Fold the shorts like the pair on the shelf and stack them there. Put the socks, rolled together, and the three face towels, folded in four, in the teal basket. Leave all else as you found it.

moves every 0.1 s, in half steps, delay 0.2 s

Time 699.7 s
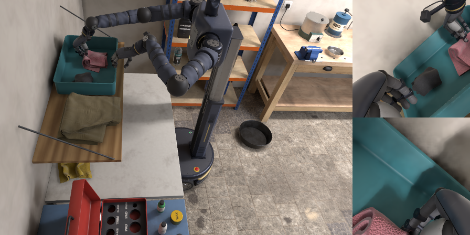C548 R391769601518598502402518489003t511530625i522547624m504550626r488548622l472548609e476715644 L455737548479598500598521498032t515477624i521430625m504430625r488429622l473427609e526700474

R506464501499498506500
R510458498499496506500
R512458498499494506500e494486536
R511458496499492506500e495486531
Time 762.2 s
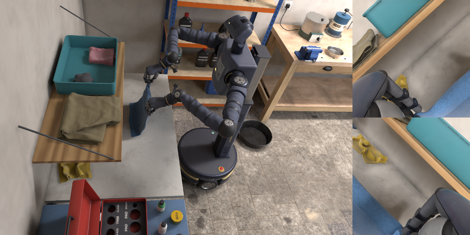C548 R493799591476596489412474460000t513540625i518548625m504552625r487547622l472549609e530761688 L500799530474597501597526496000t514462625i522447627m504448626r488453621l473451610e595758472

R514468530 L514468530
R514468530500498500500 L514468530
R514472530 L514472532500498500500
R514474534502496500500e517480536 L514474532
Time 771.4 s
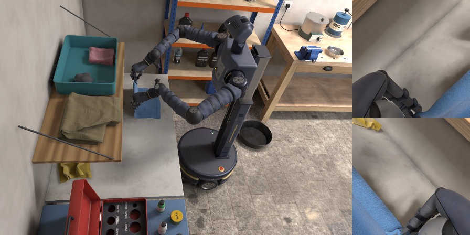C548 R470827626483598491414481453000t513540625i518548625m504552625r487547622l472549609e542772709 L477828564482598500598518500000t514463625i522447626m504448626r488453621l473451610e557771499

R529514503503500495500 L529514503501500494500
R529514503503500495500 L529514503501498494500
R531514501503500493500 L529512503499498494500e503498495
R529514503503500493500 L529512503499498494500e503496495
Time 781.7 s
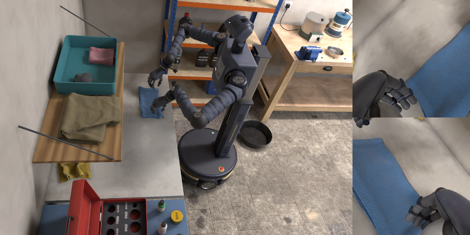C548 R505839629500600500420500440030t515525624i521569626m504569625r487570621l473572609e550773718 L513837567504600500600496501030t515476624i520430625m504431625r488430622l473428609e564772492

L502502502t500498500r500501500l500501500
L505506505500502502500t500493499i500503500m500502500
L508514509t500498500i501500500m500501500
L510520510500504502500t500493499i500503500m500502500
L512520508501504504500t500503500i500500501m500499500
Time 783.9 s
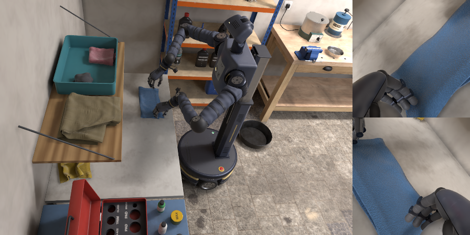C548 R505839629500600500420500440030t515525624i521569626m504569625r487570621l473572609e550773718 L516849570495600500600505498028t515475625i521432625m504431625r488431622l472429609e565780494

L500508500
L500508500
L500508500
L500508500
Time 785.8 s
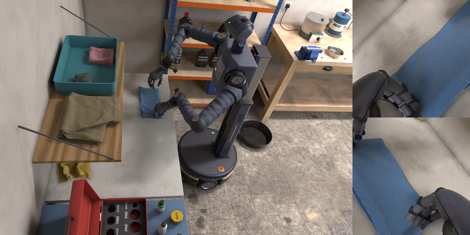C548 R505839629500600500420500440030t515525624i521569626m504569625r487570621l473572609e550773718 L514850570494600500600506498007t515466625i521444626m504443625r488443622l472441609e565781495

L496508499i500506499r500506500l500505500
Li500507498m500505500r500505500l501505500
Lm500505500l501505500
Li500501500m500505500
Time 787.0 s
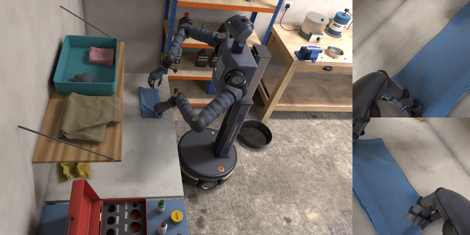C548 R505839629500600500420500440030t515525624i521569626m504569625r487570621l473572609e550773718 L513850570494600500600506497000t517463624i524450626m504451624r488453622l473451609e565781495

L500500498i496514494m501505498
hold
L497498496499498496500
L495490495501498492500
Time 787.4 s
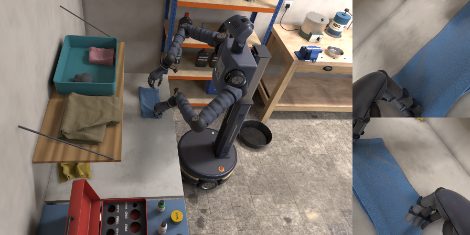C548 R505839629500600500420500440030t515525624i521569626m504569625r487570621l473572609e550773718 L513850570494600500600506497000t515461624i520448626m504451625r488453622l473451609e564781495

L493482495501500492500
L493476497499500494500
L494476499499500496500
L492478499
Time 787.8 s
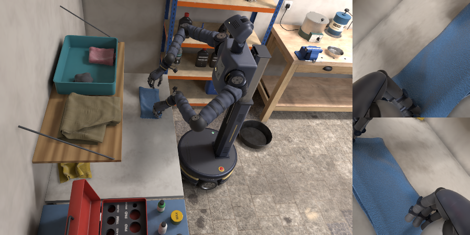C548 R505839629500600500420500440030t515525624i521569626m504569625r487570621l473572609e550773718 L512847570499600500600501498000t515461624i519448626m504451625r488453622l473451609e564778495

L489480498
L487480496
L485482497
L483482497
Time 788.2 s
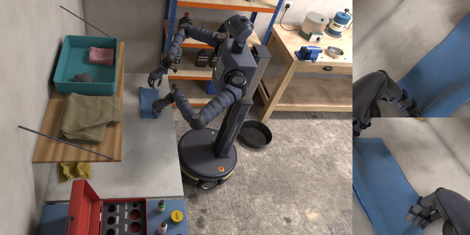C548 R505839629500600500420500440030t515525624i521569626m504569625r487570621l473572609e550773718 L511843569500600500600500498000t515461624i519448626m504451625r488453622l473451609e563776494

L482482499
L481484497
L481486497e492484503
L481486497
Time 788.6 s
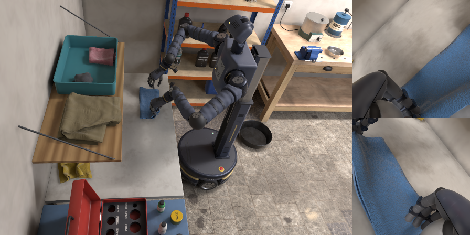C548 R505839629500600500420500440030t515525624i521569626m504569625r487570621l473572609e550773718 L507839569500600500600500498000t514461624i519448626m504451625r488453622l473451609e562774495

L481488497
L481488497
L479488496
L479490496
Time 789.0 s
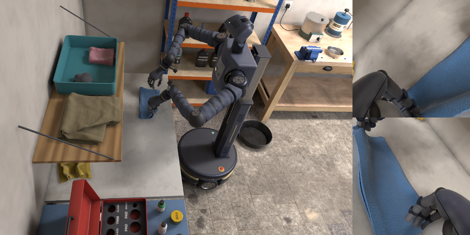C548 R505839629500600500420500440030t515525624i521569626m504569625r487570621l473572609e550773718 L503836568500600500600500498000t514461624i519448626m504451625r488453622l473451609e561771495

L479492496
L479492498
L481494497
L485496497
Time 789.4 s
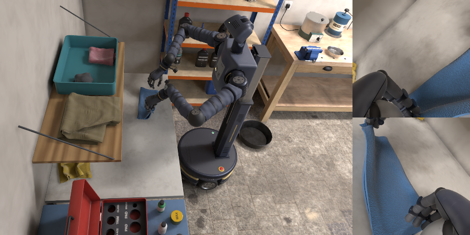C548 R505839629500600500420500440030t515525624i521569626m504569625r487570621l473572609e550773718 L498834567501600500600499498000t515461624i519448626m504451625r488453622l473451609e560770496

L491498497
hold
hold
hold
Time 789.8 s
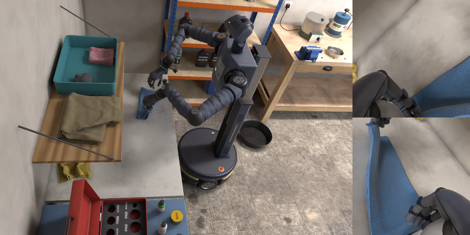C548 R505839629500600500420500440030t515525624i521569626m504569625r487570621l473572609e550773718 L495833567500600500600500498000t515461624i519448626m504451625r488453622l473451609e559770496

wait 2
L504500499
L508502501500500498500
L512506500
L516508501500500498500
L520510500499500496500
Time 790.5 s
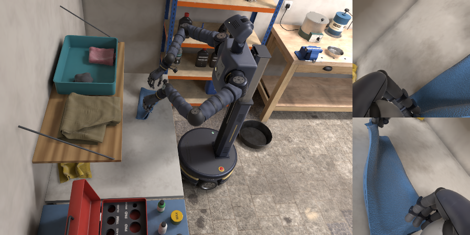C548 R505839629500600500420500440030t515525624i521569626m504569625r487570621l473572609e550773718 L497834567501600500600499498000t515461624i519448626m504451625r488453622l473451609e560770496

L520510500
L518510501501500496500
L518512501
L519512503500500498500e502500498
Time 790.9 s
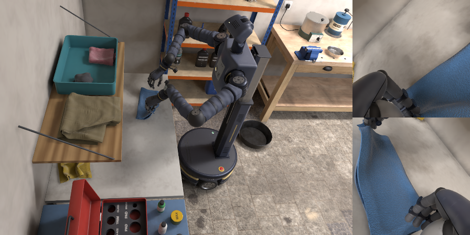C548 R505839629500600500420500440030t515525624i521569626m504569625r487570621l473572609e550773718 L501836567504600500600496498000t515461624i519448626m504451625r488453622l473451609e561771495

L519512503500500498500
L516510501499500496500
L518512499
L518514501500500498500
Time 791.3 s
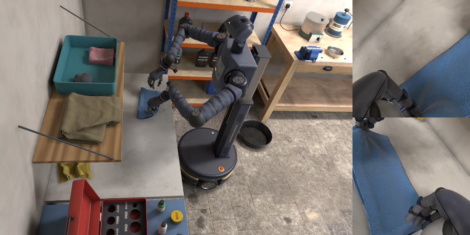C548 R505839629500600500420500440030t515525624i521569626m504569625r487570621l473572609e550773718 L505839567506600500600494498000t515461624i519448626m504451625r488453622l473451609e561772495

L516514501500500498500
L516514501499500496500
L516516501
L516516501502500498500
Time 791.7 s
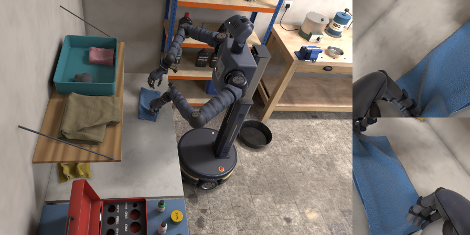C548 R505839629500600500420500440030t515525624i521569626m504569625r487570621l473572609e550773718 L509842568508600499600492498000t515461624i519448626m504451625r488453622l473451609e562774494

L514516499
L514516501500500500500
L516516501499500504500
L514518501499500508500
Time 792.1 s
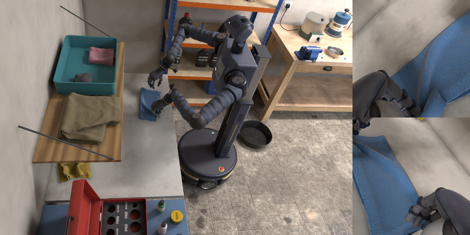C548 R505839629500600500420500440030t515525624i521569626m504569625r487570621l473572609e550773718 L512845568508600500600492498000t515461624i519448626m504451625r488453622l473451609e563776494

L514518501500500512500
L513512502502500510500
L508508501501500506500
hold
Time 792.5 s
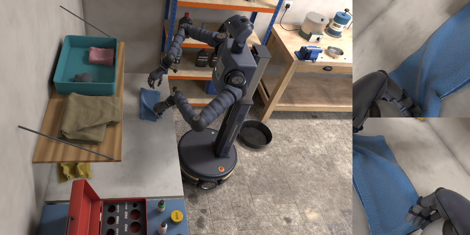C548 R505839629500600500420500440030t515525624i521569626m504569625r487570621l473572609e550773718 L515848568501600500600499498000t515461624i519448626m504451625r488453622l473451609e565779493

hold
hold
L502500500t502482493i501513495m500504498r500499500l499498500
L504500499t501494497i502502498m500495499r499492500l499493501
L506500499t500509500i501488501m500484501r499482500l499480501
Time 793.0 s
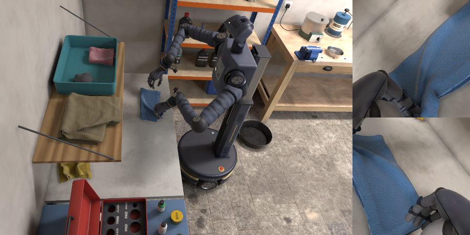C548 R505839629500600500420500440030t515525624i521569626m504569625r487570621l473572609e550773718 L515849568500600500600500498000t515461624i519448626m504451625r488453622l473451609e566780493

L506500499t499514500i499484500m500486500r500481500l500484500e498494500
L506500501t499517501i499483499m500485500l499487499
L506500501t500509501i500492499m500493500r501493500l501494499
L506500499t500503500i500498499
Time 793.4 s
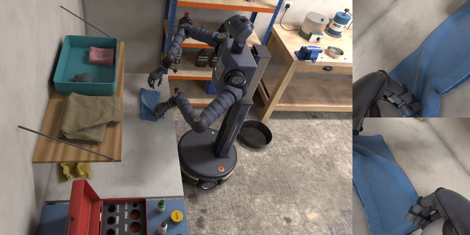C548 R505839629500600500420500440030t515525624i521569626m504569625r487570621l473572609e550773718 L516849568500600500600500498018t515470624i521436626m504437625r487435622l472434610e566779493

L506500499
Lt500499500
L504500501
L504500499
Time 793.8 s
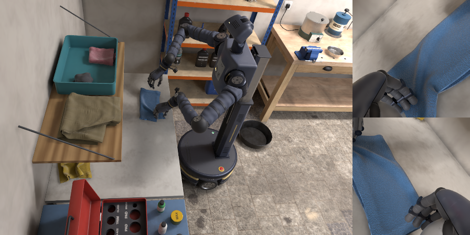C548 R505839629500600500420500440030t515525624i521569626m504569625r487570621l473572609e550773718 L517849568500600500600500498028t515475624i521431625m504432625r488431622l472430609e566779492

hold
hold
hold
L500496502
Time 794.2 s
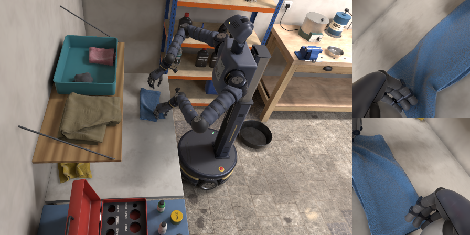C548 R505839629500600500420500440030t515525624i521569626m504569625r487570621l473572609e550773718 L518849568500600500600500498028t515475624i521431625m504432625r488431622l472430609e566779492

L500494502
L500488500
L500484500500500502500
L500478500
L500478500
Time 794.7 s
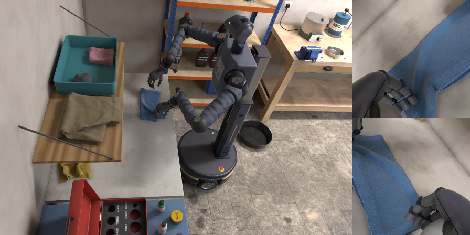C548 R505839629500600500420500440030t515525624i521569626m504569625r487570621l473572609e550773718 L518847568500600500600500498028t515475624i521431625m504432625r488431622l472430609e566778492

L500476498
L498474498
L495470497
L495470497
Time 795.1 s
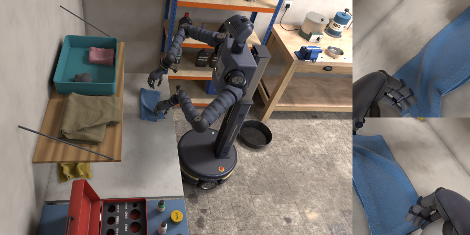C548 R505839629500600500420500440030t515525624i521569626m504569625r487570621l473572609e550773718 L518842568500600500600500498028t515475624i521431625m504432625r488431622l472430609e566776491

L497478496
L498486498
L498492498
Le496490501
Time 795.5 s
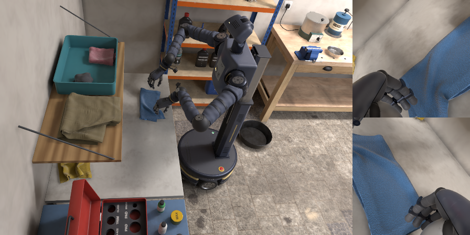C548 R505839629500600500420500440030t515525624i521569626m504569625r487570621l473572609e550773718 L517837567500600500600500498028t515475624i521431625m504432625r488431622l472430609e567774490

hold
hold
L502504502500498500500
L502508502500494500500
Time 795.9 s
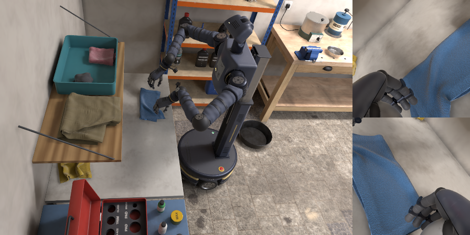C548 R505839629500600500420500440030t515525624i521569626m504569625r487570621l473572609e550773718 L517836567500600500600500498028t515475624i521431625m504432625r488431622l472430609e566773490

L502516502500488500500
L502522502498484500500
L503524504498482498500
L503522504500484500500
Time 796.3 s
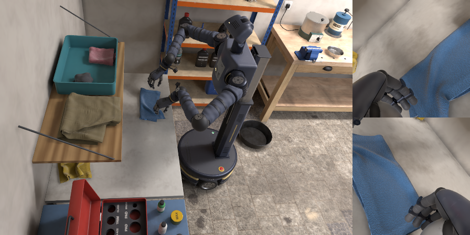C548 R505839629500600500420500440030t515525624i521569626m504569625r487570621l473572609e550773718 L517839567499600500600501504028t515475624i521431625m504432625r488431622l472430609e565775492

L502522502500490500500
L504520501500494500500
L502518502500496500500
L502518500
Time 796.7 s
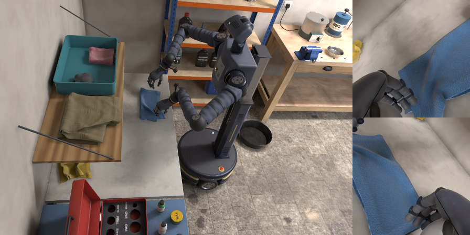C548 R505839629500600500420500440030t515525624i521569626m504569625r487570621l473572609e550773718 L518844568500600500599500514028t515475624i521431625m504432625r488431622l472430609e564779495

L502516500
L502516500
L502516500
L502514500
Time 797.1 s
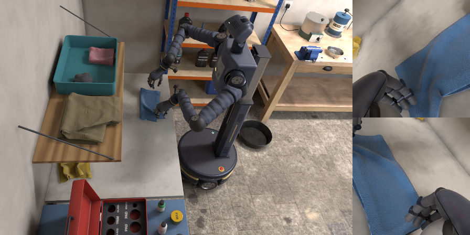C548 R505839629500600500420500440030t515525624i521569626m504569625r487570621l473572609e550773718 L518847568500600500599500515028t515475624i521431625m504432625r488431622l472430609e564781495

L500508502
L500504502
L500502500
hold
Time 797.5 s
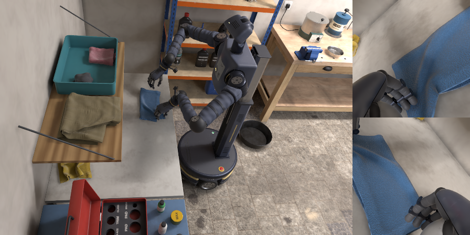C548 R505839629500600500420500440030t515525624i521569626m504569625r487570621l473572609e550773718 L518850568500600500599500515028t515475624i521431625m504432625r488431622l472430609e564783496

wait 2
L500502500
L500504500
L500506500
L502506500
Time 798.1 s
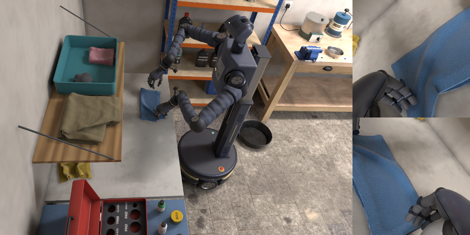C548 R505839629500600500420500440030t515525624i521569626m504569625r487570621l473572609e550773718 L518850568500600500599500515028t515475624i521432625m504432625r488431622l472430609e564783496

L502506500
hold
hold
L502506500
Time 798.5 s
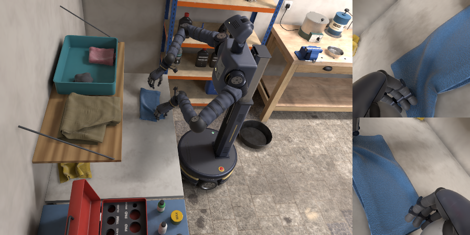C548 R505839629500600500420500440030t515525624i521569626m504569625r487570621l473572609e550773718 L518851568499600500599501515028t515475624i521432625m504432625r488431622l472430609e564783496

Li501500501
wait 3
Lt500496500i500505500m500504500r500505500l500504500
Lt500495500i500506500m500505500r500506500l500505500
Lt500495500i500507500r500506500l500505500
Lt500495500i500507499m500505500r500506499l500505500
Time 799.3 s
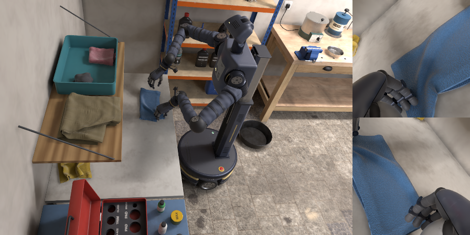C548 R505839629500600500420500440030t515525624i521569626m504569625r487570621l473572609e550773718 L518851568499600500599501515022t515472625i521435626m504434625r488434622l472433609e564783496

L502508500t500495500i500507499m500505500r500506500l500505500
Lt500495500i500507500m500505500r500506500l500505500
L502506500t500494500m500505500r500505500l500505500
Lt500494500i500506500m500505500r500506500l500505500
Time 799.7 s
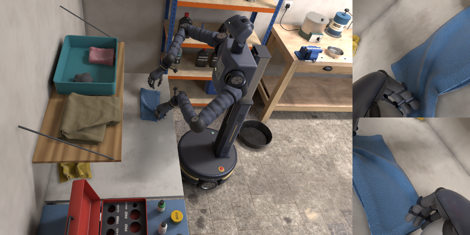C548 R505839629500600500420500440030t515525624i521569626m504569625r487570621l473572609e550773718 L518851568499600500599501515012t515468625i521442626m504440625r488442622l472439609e564783496

Lt500494499i500508499m500505500r500506500l500505500
Lt500493499i499508499m500505500r500505500l500505500
Lt500492499i499508498m500506500r500506500l500505500
Lm500506499l501506500
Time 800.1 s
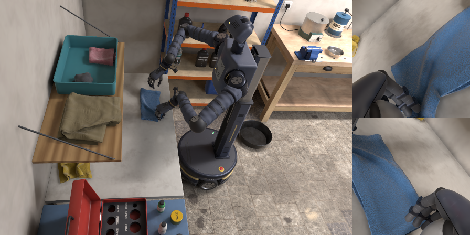C548 R505839629500600500420500440030t515525624i521569626m504569625r487570621l473572609e550773718 L518851568499600500599501515003t515464625i522447626m504444626r488448622l472445609e564783496

Lt500492499m500506499
Lt501492498i500504499m500503499
Lt502483494i499508497m501504498
Lt503476490i499512495m501507496
